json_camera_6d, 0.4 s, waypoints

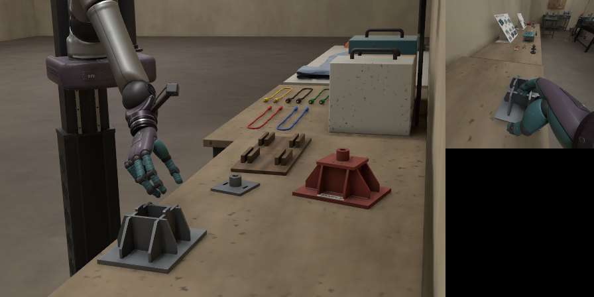R -116 75 1342, 54 84 -2, -40 23 -88, 68, tips 15 5 124, 24 88 125, 7 88 125, -10 41 65, -21 39 59. Base. Camera 521, -2 -97 -26
{"arm": {"position": [-0.116, 0.075, 1.342], "rotation": [0.738, -0.487, -0.467, -0.405, 0.234, -0.884], "gripper": 0.068, "thumb": [0.015, 0.005, 0.124], "index": [0.024, 0.088, 0.125], "middle": [0.007, 0.088, 0.125], "ring": [-0.010, 0.041, 0.065], "little": [-0.021, 0.039, 0.059]}, "base": [0.000, 0.000, 0.000]}

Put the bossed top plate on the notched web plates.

{"arm": {"position": [-0.061, 0.045, 1.494], "rotation": [0.701, -0.566, -0.434, -0.358, 0.247, -0.901], "gripper": 0.068, "thumb": [0.015, 0.006, 0.124], "index": [0.024, 0.089, 0.125], "middle": [0.007, 0.088, 0.125], "ring": [-0.010, 0.040, 0.066], "little": [-0.021, 0.039, 0.059]}, "base": [0.000, 0.000, 0.000]}
